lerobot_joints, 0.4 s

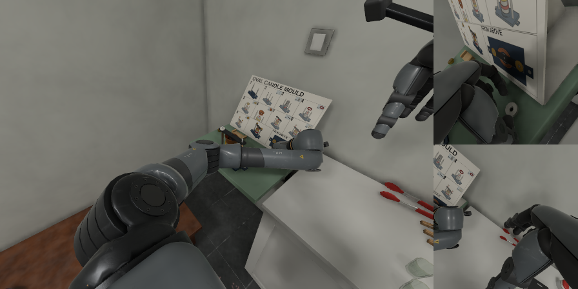R joints 113 42 -62 84 -99 98 -114, 501 69 394, 0 0 -100, 100 0 0, 96, tips 17 -13 122, 29 106 124, 6 107 125, -18 107 121. L joints 50 43 -53 81 30 -100 109, 663 294 13, 0 0 -100, -34 -94 0, 18, tips 17 -23 107, 26 -70 109, 6 -44 75, -13 -40 66. Torso joints 626. Camera 104 66 541, 49 60 -63, 77 -64 0
{"right_j1.pos": 112.9, "right_j2.pos": 41.6, "right_j3.pos": -62.1, "right_j4.pos": 84.3, "right_j5.pos": -98.8, "right_j6.pos": 98.1, "right_j7.pos": -114.0, "right_grip.pos": 100, "right_thumb_x.pos": 16.8, "right_thumb_y.pos": -12.7, "right_thumb_z.pos": 121.9, "right_index_x.pos": 29.1, "right_index_y.pos": 105.9, "right_index_z.pos": 123.5, "right_middle_x.pos": 5.6, "right_middle_y.pos": 107.0, "right_middle_z.pos": 124.6, "right_ring_x.pos": -18.0, "right_ring_y.pos": 106.8, "right_ring_z.pos": 121.1, "left_j1.pos": 49.8, "left_j2.pos": 42.8, "left_j3.pos": -52.8, "left_j4.pos": 80.9, "left_j5.pos": 30.3, "left_j6.pos": -100.3, "left_j7.pos": 109.0, "left_grip.pos": 19, "left_thumb_x.pos": 17.1, "left_thumb_y.pos": -22.5, "left_thumb_z.pos": 107.5, "left_index_x.pos": 26.1, "left_index_y.pos": -70.1, "left_index_z.pos": 108.9, "left_middle_x.pos": 5.6, "left_middle_y.pos": -43.7, "left_middle_z.pos": 74.8, "left_ring_x.pos": -13.1, "left_ring_y.pos": -40.1, "left_ring_z.pos": 66.5, "t1.pos": 625.5}

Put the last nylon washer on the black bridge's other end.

{"right_j1.pos": 112.9, "right_j2.pos": 41.5, "right_j3.pos": -62.1, "right_j4.pos": 84.1, "right_j5.pos": -98.8, "right_j6.pos": 98.0, "right_j7.pos": -114.0, "right_grip.pos": 100, "right_thumb_x.pos": 16.8, "right_thumb_y.pos": -12.7, "right_thumb_z.pos": 121.9, "right_index_x.pos": 29.1, "right_index_y.pos": 105.9, "right_index_z.pos": 123.5, "right_middle_x.pos": 5.6, "right_middle_y.pos": 107.0, "right_middle_z.pos": 124.6, "right_ring_x.pos": -18.0, "right_ring_y.pos": 106.8, "right_ring_z.pos": 121.1, "left_j1.pos": 49.1, "left_j2.pos": 41.8, "left_j3.pos": -53.5, "left_j4.pos": 79.3, "left_j5.pos": 29.5, "left_j6.pos": -98.6, "left_j7.pos": 109.4, "left_grip.pos": 19, "left_thumb_x.pos": 17.2, "left_thumb_y.pos": -22.1, "left_thumb_z.pos": 107.5, "left_index_x.pos": 25.8, "left_index_y.pos": -70.2, "left_index_z.pos": 108.8, "left_middle_x.pos": 5.6, "left_middle_y.pos": -43.8, "left_middle_z.pos": 74.0, "left_ring_x.pos": -13.2, "left_ring_y.pos": -39.9, "left_ring_z.pos": 66.7, "t1.pos": 625.5}
